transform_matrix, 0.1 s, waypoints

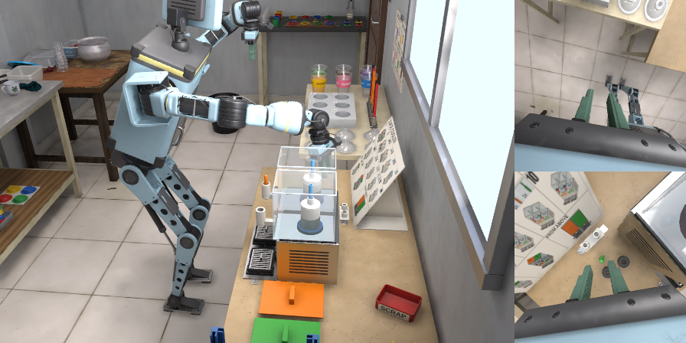R 685 -285 172, 22 -13 -97, -50 -86 0, 29. L 333 318 419, 0 0 -100, 0 -100 0, 25. Base. Camera 666 -1913 1109, -13 86 -50, 99 13 -3
right matrix: 0.836 -0.503 0.219 0.685 -0.486 -0.864 -0.130 -0.285 0.255 0.002 -0.967 0.172; gripper: 0.029
left matrix: 1.000 -0.004 0.000 0.333 -0.004 -1.000 0.000 0.318 0.000 0.000 -1.000 0.419; gripper: 0.025
base: 0.000 0.000 0.000

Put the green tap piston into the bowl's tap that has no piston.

right matrix: 0.837 -0.501 0.219 0.684 -0.484 -0.866 -0.128 -0.285 0.253 0.001 -0.967 0.112
left matrix: 1.000 0.003 0.003 0.333 0.003 -1.000 -0.001 0.319 0.003 0.001 -1.000 0.419
